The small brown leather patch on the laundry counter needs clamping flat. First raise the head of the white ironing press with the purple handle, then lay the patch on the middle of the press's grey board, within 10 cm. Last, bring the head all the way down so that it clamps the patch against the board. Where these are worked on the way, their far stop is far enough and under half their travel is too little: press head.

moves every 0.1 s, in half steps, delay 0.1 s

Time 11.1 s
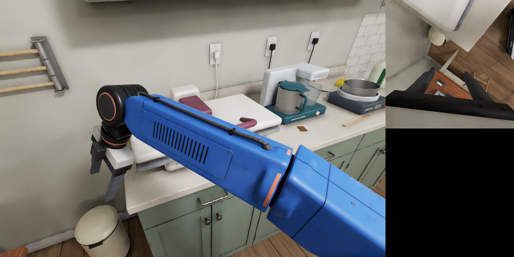C533 R431607342453588501561533428090

R593444524521516504500
R595446524521516504493
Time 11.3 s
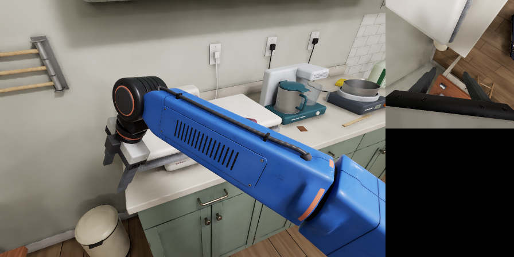C533 R444600345451586513554542427084

R597448526522518503500
R598450527524518504494
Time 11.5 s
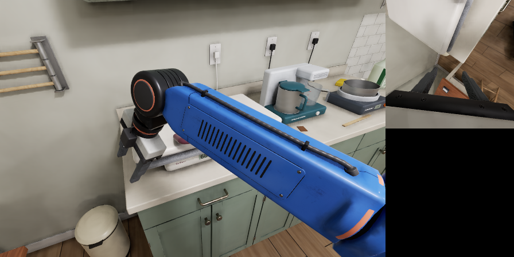C533 R454595348451584523549548427077

R599452526524518504500
R604456525525520503493
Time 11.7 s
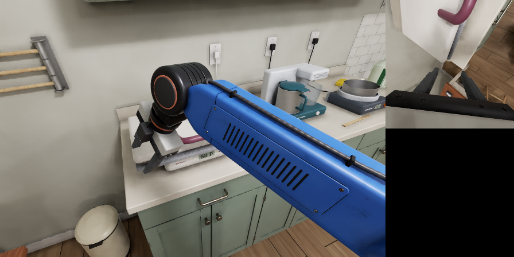C533 R465590351451581533543555429071

R605460527526522500500
R608464527527524499500
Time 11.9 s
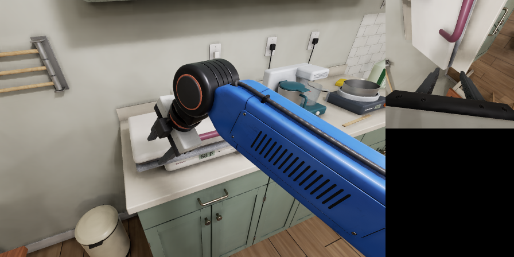C533 R476586354453577544537562431064

R608472527527526499500
R611478527527526499500
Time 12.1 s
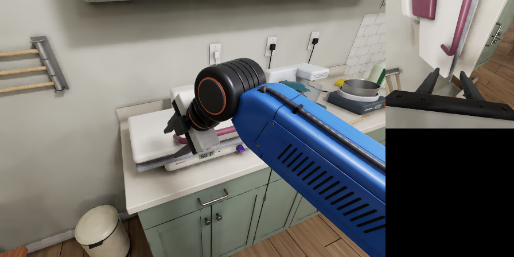C533 R488583357457572555531569435064

R604488525526526497500
R593496521523524497500
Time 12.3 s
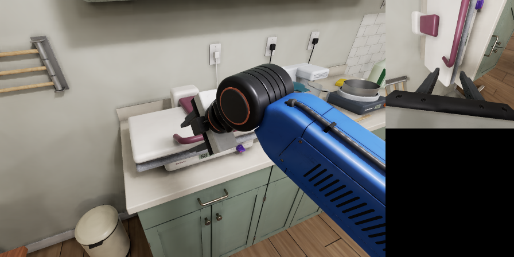C533 R499582360463566565526575439064

R575500517520520497500
R554502513515516496500
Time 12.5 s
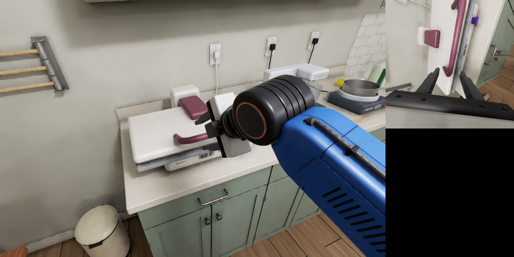C533 R508582362468561573522579443064

R532502508509510498500
R515500503
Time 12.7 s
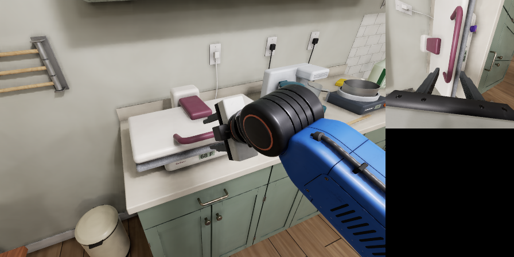C533 R511583363472559576520581445064

R506498501
hold
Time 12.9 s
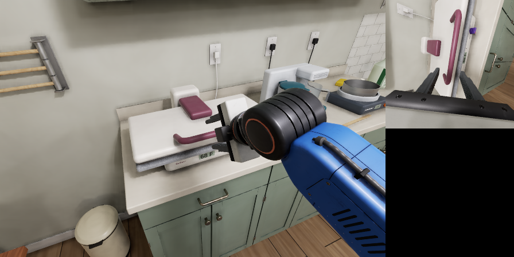C533 R512583363472559576520581445064

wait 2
R502496499
R503494498
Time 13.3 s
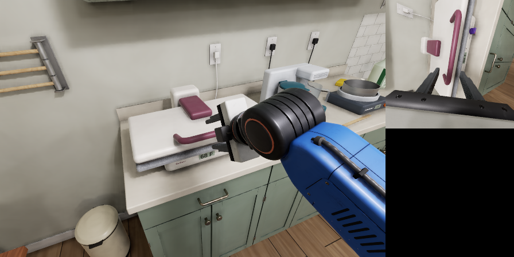C533 R512583363472559576520581445064

hold
hold
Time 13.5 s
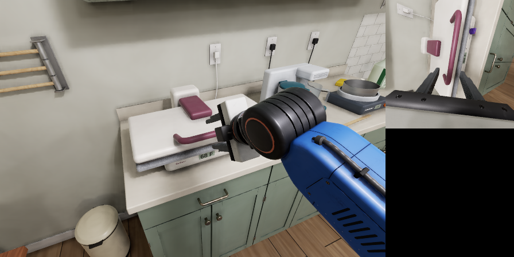C533 R512582363472559576520581445064

R498498501500500500496
R494510515
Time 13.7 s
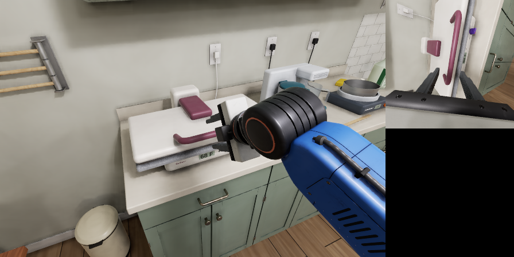C533 R512583363472559576520581445064

R489524529500500500490
R484536541
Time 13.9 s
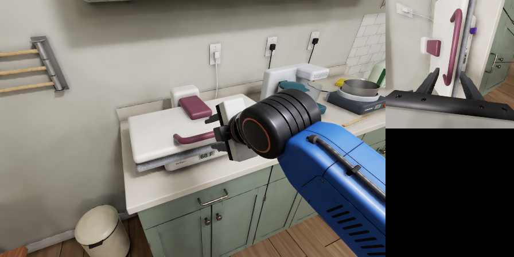C533 R510585366472559576520581445054

R480540549500500500496
R480540549
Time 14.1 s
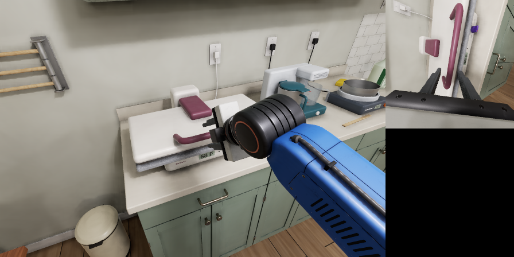C533 R508590372472559576520581445050

R485532540
R489522529
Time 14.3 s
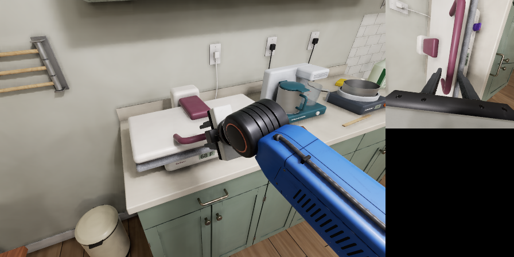C533 R506594376472559576520581444050

R492514519
R496506508
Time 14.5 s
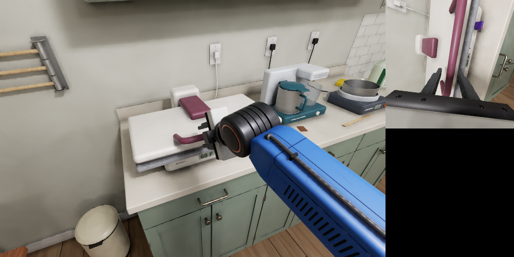C533 R505596378472559576520581445050

R501502502500500500497
R502498499500500500497
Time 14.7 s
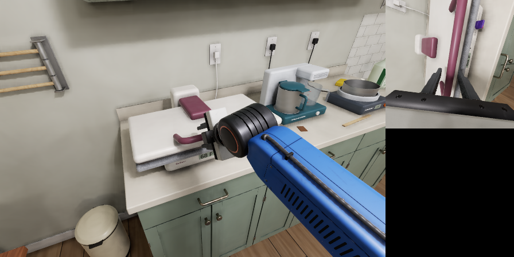C533 R505597379472559576520581445050

hold
R500496497500500500466
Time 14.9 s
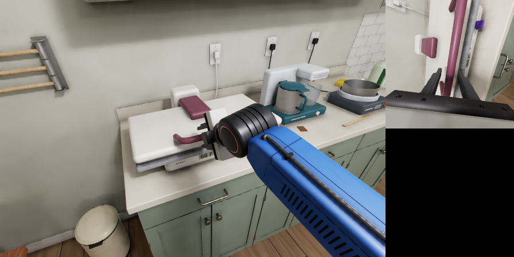C533 R505597379472559576520581445047

hold
hold
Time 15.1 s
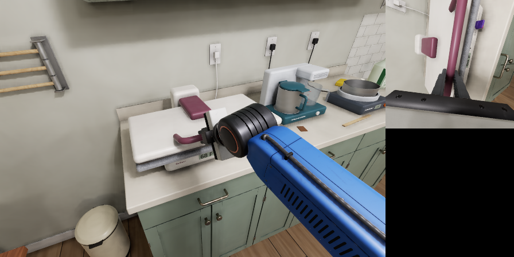C533 R505597379472559576520581444022

hold
R503496498500500500492
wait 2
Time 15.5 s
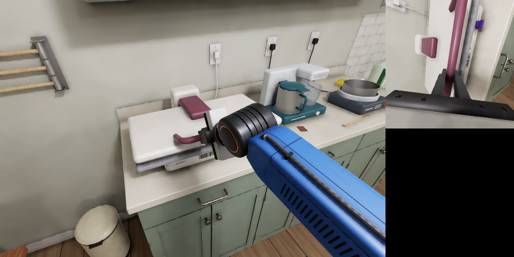C533 R505597379472559576520581444022

R502474499503500500500
R500450503
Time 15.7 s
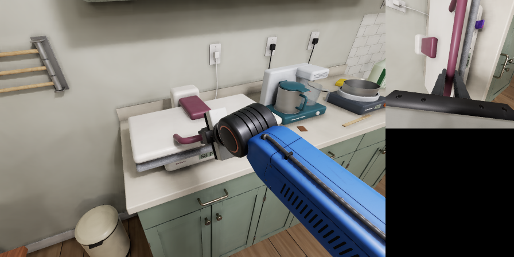C533 R505597379472559576520581444022

R499420508507500502500
R497398515510500503500
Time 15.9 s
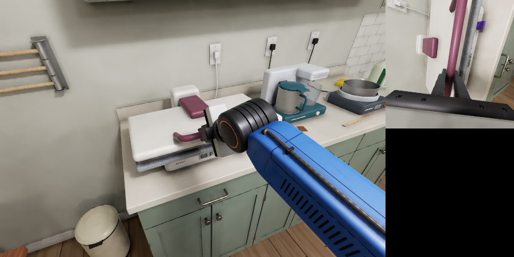C533 R505593380473560575520580444022

R493386523510500503504
R489382531511500504492
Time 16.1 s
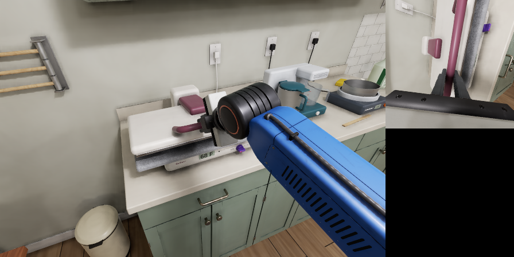C533 R504583381472558577520582446022

R485382540512500506500
R483386546512500506500
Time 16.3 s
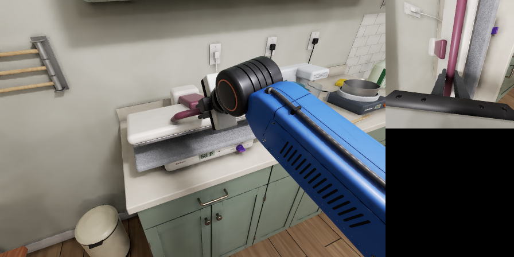C533 R503571384472557578519582447021

R481390553511500504500
R480394559510500503500
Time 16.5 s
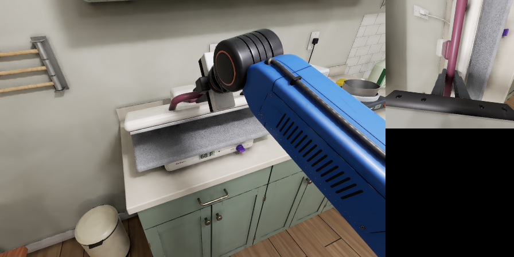C533 R501557389471554579518584449022

R478398566511500504500
R478406566511500504500
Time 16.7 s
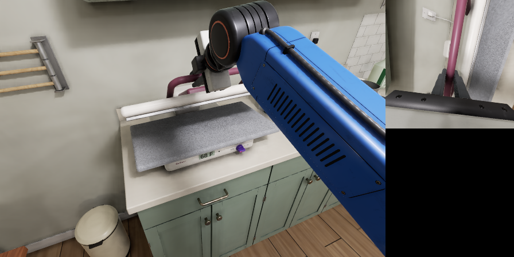C533 R499546395471552580518585451021

R478418563511500504500
R480430559511500504500
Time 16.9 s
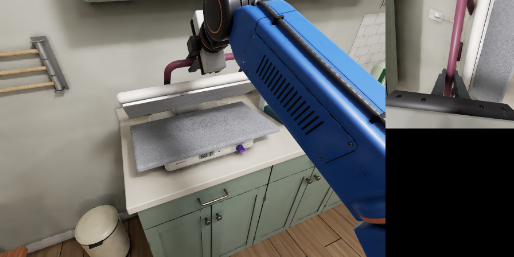C533 R497537402470550581517587453021

R486448547510500503500
R489462534510500503532
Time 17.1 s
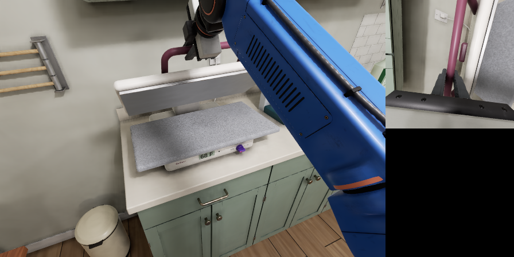C533 R495531408470548582516588455022

R495478519507500502500
hold
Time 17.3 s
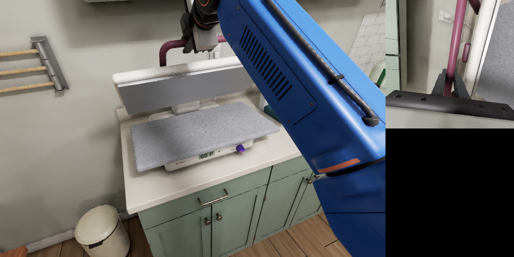C533 R494528410470547583516588456021

hold
hold
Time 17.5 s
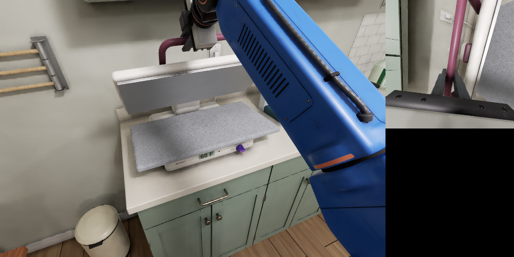C533 R494528411470546583516589456030

hold
hold
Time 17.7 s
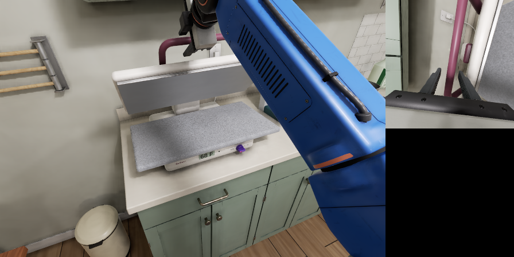C533 R494528412470546584516589457054

hold
R500494497
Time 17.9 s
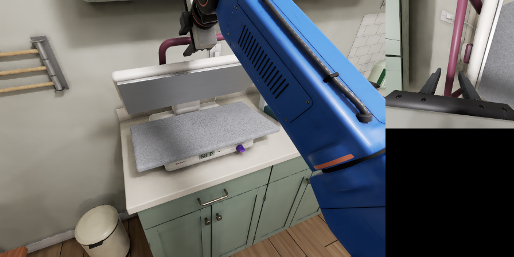C533 R494528411470546584516589457054

hold
hold
hold
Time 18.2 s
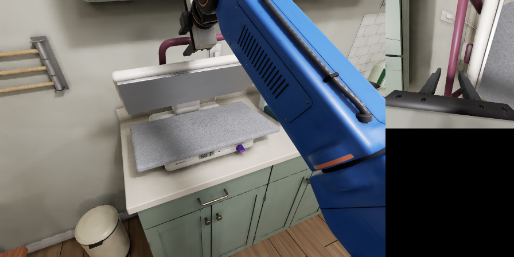C533 R494528412470545584515589457054

hold
R501494494
R502494493
hold
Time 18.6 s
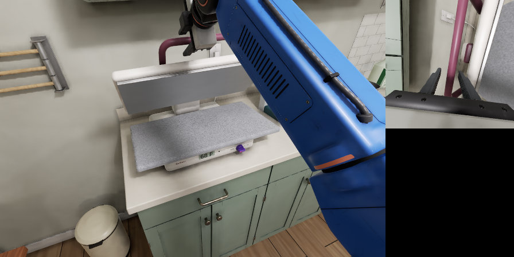C533 R494528411470545584515589457054

hold
hold
R513484474
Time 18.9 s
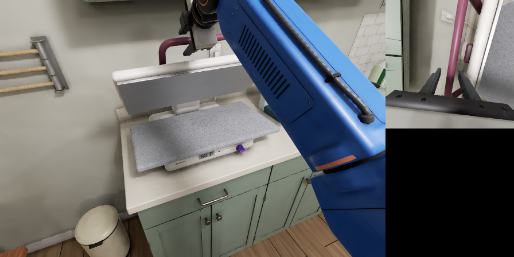C533 R494528411470545584515589457054

R527472451500500497500
R549464433503498490500
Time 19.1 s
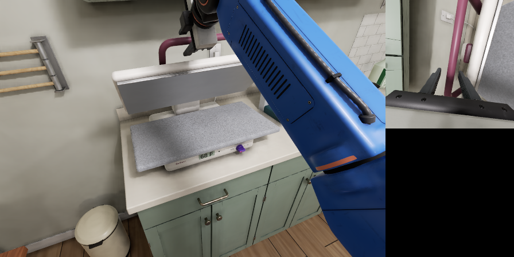C533 R495526408470545584516589458054

R569470433503496485500
R589482442504494476500
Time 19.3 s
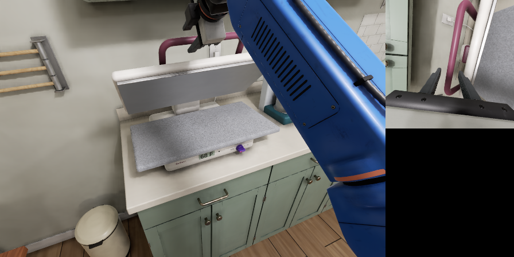C533 R499523403471546584519589458054

R601502461504494469500
R605526481503494465500
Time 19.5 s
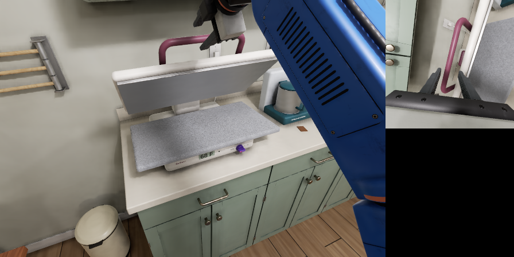C533 R509521396472546584527588461054

R603544492501494463500
R595562504503496465500
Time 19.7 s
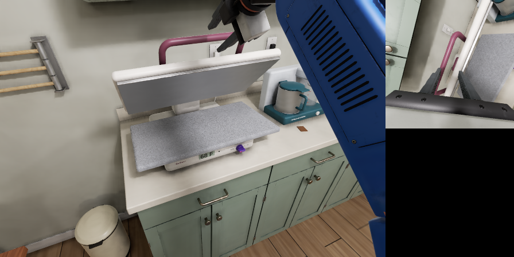C533 R520524394476548584539584463054

R589570509501496466500
R584576516500496467500
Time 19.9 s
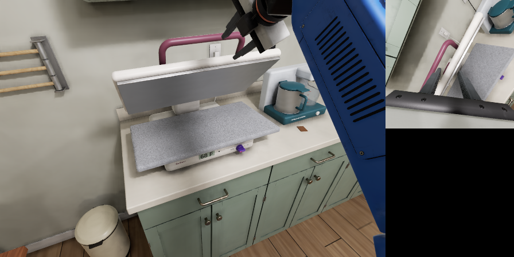C533 R532533395481550584553578466054

R580580521499496470500
R578582525499496473500
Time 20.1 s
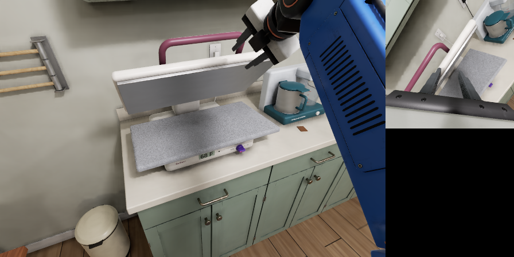C533 R539539396484552584560573467054

R578580528499494473500
R576578532497494474500
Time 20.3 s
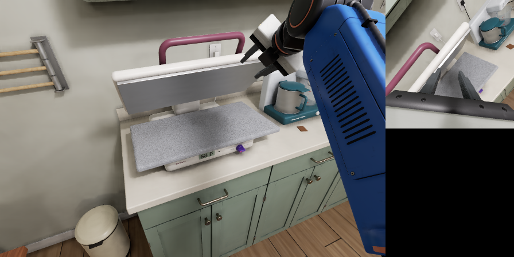C533 R549550400488553584570565469054

R577578533499494476500
R577574536499494476500
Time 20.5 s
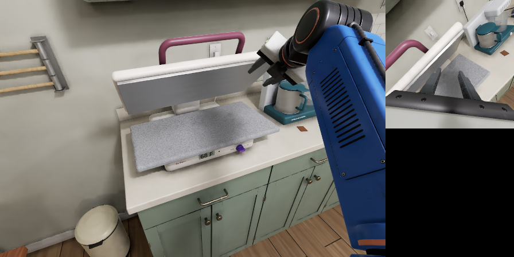C533 R557559403490555583576558471054

R578570538499494476500
R579568542500494477500
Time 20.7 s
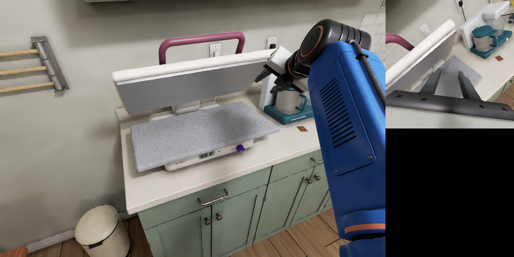C533 R563565406492555583581552473054

R580566544501492479500
R582562542501492479500
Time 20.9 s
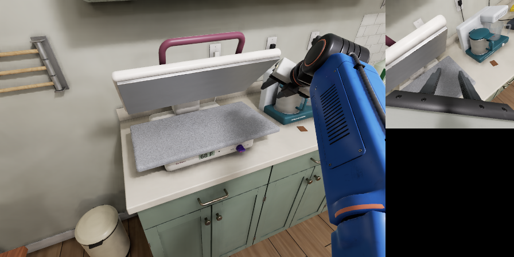C533 R574575412495556583587544476054

R582562542501492479500
R581560541502492480500
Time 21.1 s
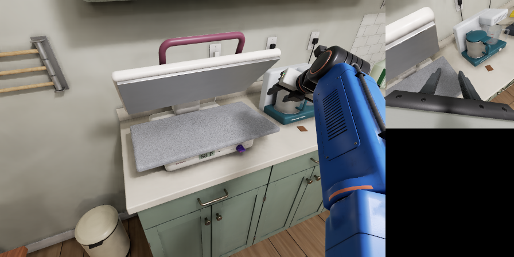C533 R583582417496556583591537479054

R582558542501490482500
R582556542501490482500
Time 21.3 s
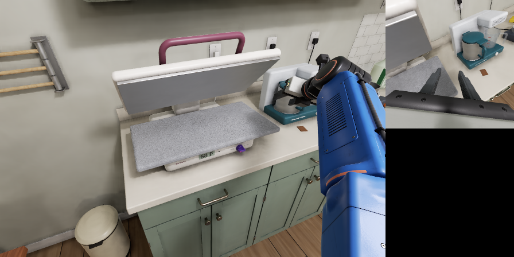C533 R592589422497556583594531483054

R583558541502490480500
R581560538504490482500
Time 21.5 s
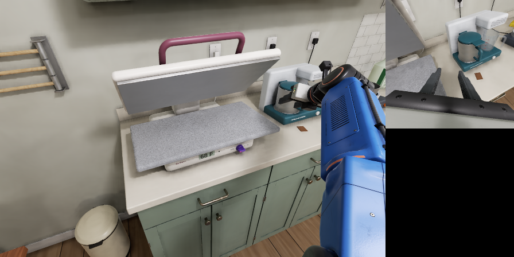C533 R601595427497556583596524488054

R581560538504492482500
R580560536504492482500
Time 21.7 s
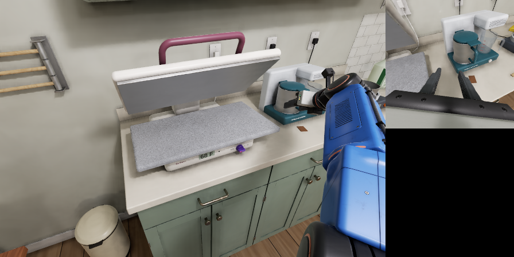C533 R609602431497555583598518492054

R578562535502490483500
R576568535503490485500
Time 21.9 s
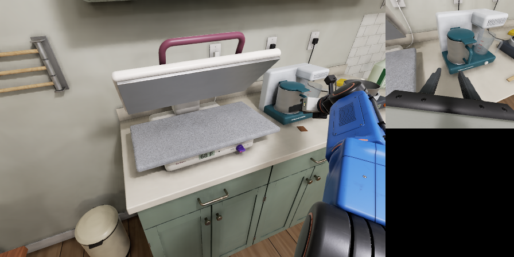C533 R616608434498555584599512495054

R568570535504492486500
R555566528501494489500
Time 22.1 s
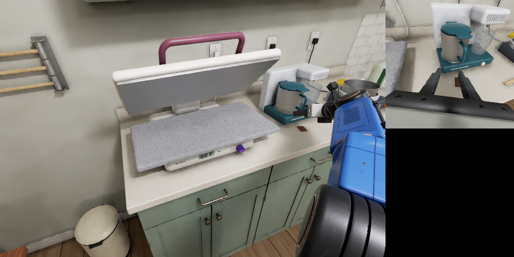C533 R626618439497554584600506500054

R537558521501496492500
R522546515
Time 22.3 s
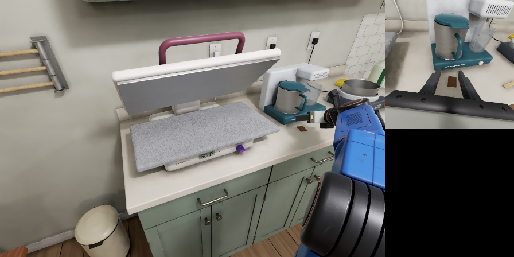C533 R630623442497554584600502502054

R512534509502500499500
R504516502
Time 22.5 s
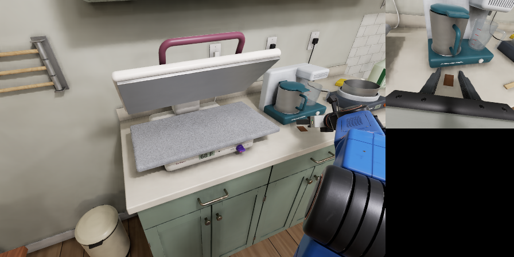C533 R633630444497553585600501503054

R502502499
hold
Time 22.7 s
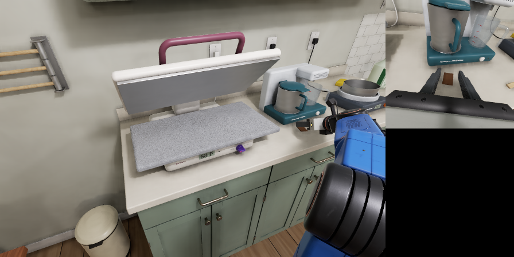C533 R633632445497553585600501503054

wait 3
R499496498
hold
